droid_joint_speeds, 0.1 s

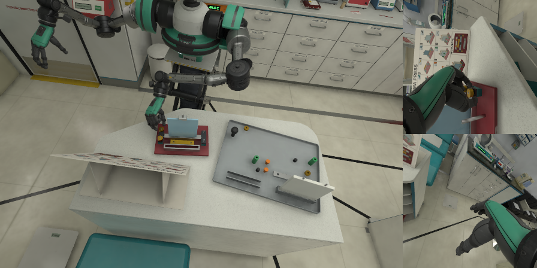R joints 4 59 41 110 60 -99 7, 399 -521 222, -1 0 -100, 98 -20 -1, 96, tips 15 -12 123, 21 106 124, 4 106 125, -13 107 122, -28 104 102. L joints 91 19 -105 107 32 -84 57, 492 -3 54, 31 47 -83, -86 52 -3, 17, tips 15 -24 124, 16 -68 125, 6 -44 74, -10 -40 66, -21 -39 59. Torso joints 288. Base. Camera 1013 278 868, -55 -8 -83, -26 96 8

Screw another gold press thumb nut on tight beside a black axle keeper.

[0.00, 0.00, 0.01, 0.00, 0.00, 0.00, 0.00, 0.00, 0.000, 0.000, 0.000, 0.000, 0.000, 0.000, 0.000, 0.000, 0.000, 0.000, 0.000, 0.000, 0.000, 0.000, 0.000, 0.01, 0.08, 0.01, -0.01, -0.01, 0.07, -0.06, 0.82, 0.000, 0.000, 0.000, -0.004, -0.012, -0.001, 0.000, 0.000, 0.000, 0.000, 0.000, 0.000, 0.000, 0.000, 0.000, 0.000, 0.000, 0.000, 0.00]
